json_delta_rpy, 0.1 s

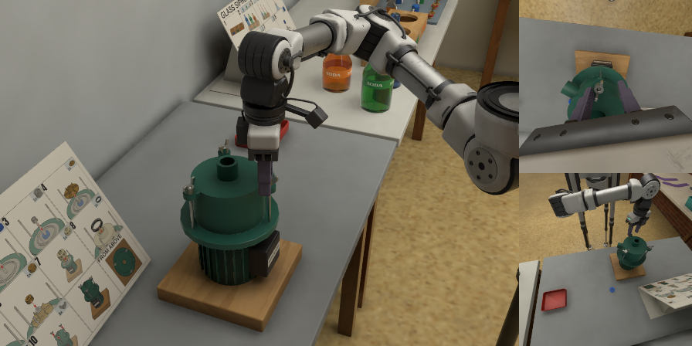R 606 153 270, 0 0 -100, -33 95 1, 44. Base. Camera 296 899 845, 33 -75 -57, -92 -39 -1

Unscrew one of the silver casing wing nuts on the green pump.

{"arm": {"position": {"x": -3.5, "y": -7.8, "z": 0.0}, "rotation": {"roll": 0.0, "pitch": 0.2, "yaw": -2.5}}}
